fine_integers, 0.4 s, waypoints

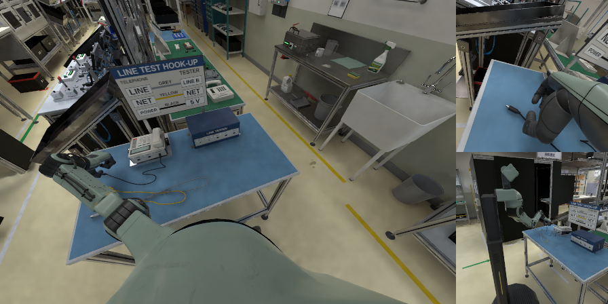R 656 523 49, 4 13 -99, 96 -29 0, 9, tips 22 36 128, 23 77 130, 8 53 89, -14 48 80. Base. Head -12 50. Camera 105 -15 715, 63 -13 -77, -20 -98 0
65648,52348,4854,-24562,-18148,-1759,945,2193,3623,12818,2344,7673,13045,806,5282,8919,-1364,4825,7959,0,0,0,-2012,8780

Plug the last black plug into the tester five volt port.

66392,55155,-322,-24528,-18290,-1783,955,2192,3528,12833,2342,7681,13032,802,5290,8922,-1364,4817,7959,10,0,1,-2009,8780
